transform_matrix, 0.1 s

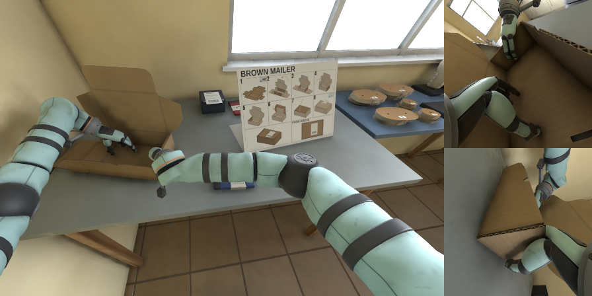R 602 174 23, 56 -7 -83, 52 81 28, 18, tips 13 22 104, 18 53 105, 3 53 106. L 656 338 15, 7 -3 -100, -10 99 -4, 48, tips 18 4 103, 15 -75 107, 5 -37 62. Base. Head -3 30. Camera 223 -3 452, 70 -5 -71, -5 -100 2
right matrix: -0.650 0.519 0.556 0.602 0.586 0.808 -0.069 0.174 -0.484 0.281 -0.828 0.023; gripper: 0.018; thumb: 0.013 0.022 0.104; index: 0.018 0.053 0.105; middle: 0.003 0.053 0.106
left matrix: -0.993 -0.099 0.068 0.656 -0.101 0.994 -0.030 0.338 -0.065 -0.037 -0.997 0.015; gripper: 0.048; thumb: 0.018 0.004 0.103; index: 0.015 -0.075 0.107; middle: 0.005 -0.037 0.062
base: 0.000 0.000 0.000
head: -0.052 0.520

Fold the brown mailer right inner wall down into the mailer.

right matrix: -0.647 0.514 0.562 0.603 0.585 0.808 -0.066 0.174 -0.489 0.286 -0.824 0.020; thumb: 0.012 0.021 0.104; index: 0.018 0.048 0.105; middle: 0.003 0.054 0.105
left matrix: -0.994 -0.091 0.067 0.656 -0.094 0.995 -0.045 0.339 -0.063 -0.051 -0.997 0.021; gripper: 0.055; thumb: 0.016 0.007 0.103; index: 0.013 -0.088 0.105; middle: 0.005 -0.036 0.063
head: -0.055 0.520
